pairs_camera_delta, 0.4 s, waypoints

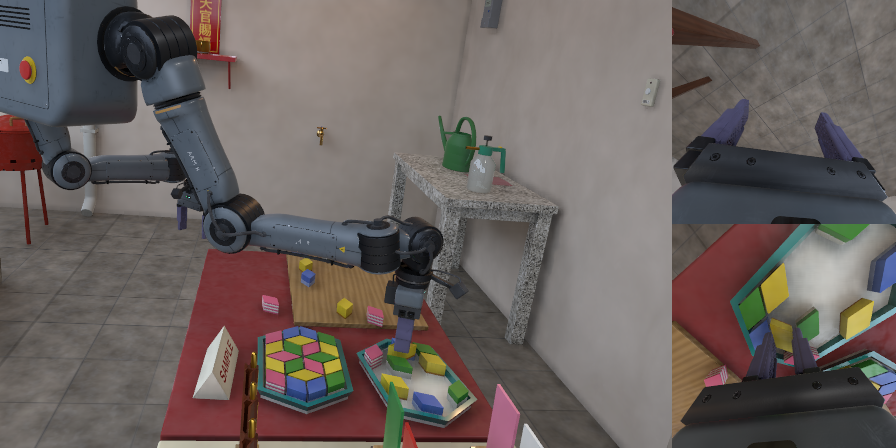R 129 226 1090, -10 95 29, -22 27 -94, 25. L -433 18 1729, -11 95 30, -82 -25 51, 94. Base. Camera 1340, 11 -95 -30

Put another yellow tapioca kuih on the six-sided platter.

R: position x=-1 y=+9 z=+3 rotation rx=-0.3 ry=+0.3 rz=+0.2 grip=-2 | L: position x=+0 y=-1 z=+0 | base forward=+0 left=+0 turn_left=+0.0
